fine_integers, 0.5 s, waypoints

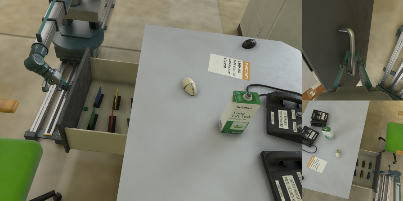R 878 221 162, 0 64 -77, 1 -77 -64, 9. Base. Camera 1789 636 1211, -65 2 -76, -8 99 10
87837,22064,16219,-24457,-101,-11,877,0,0,0

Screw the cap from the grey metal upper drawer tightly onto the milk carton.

87839,21991,16219,-24458,-99,-11,3594,2,0,0
